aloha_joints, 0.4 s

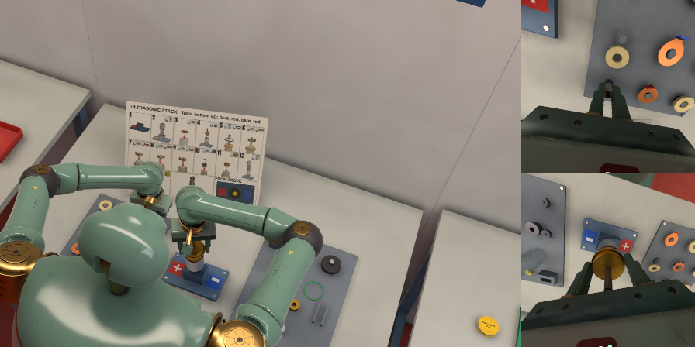R joints 92 13 -100 101 113 -98 93, 405 -3 158, 0 -1 -100, -44 90 -1, 57. L joints 77 30 -98 79 100 -83 77, 515 178 36, 0 0 -100, 0 100 0, 14. Torso joints 338. Base. Camera -391 -360 1641, 59 15 -79, 33 -94 7
[1.350, 0.526, -1.708, 1.380, 1.742, -1.447, 1.336, 0.12, 1.603, 0.225, -1.738, 1.766, 1.968, -1.703, 1.622, 0.52, 0.338, 0.000, 0.000, 0.000]

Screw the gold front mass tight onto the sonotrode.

[1.352, 0.527, -1.708, 1.383, 1.743, -1.448, 1.337, 0.09, 1.691, 0.207, -1.836, 1.763, 1.988, -1.571, 2.433, 0.46, 0.337, 0.000, 0.000, -0.001]
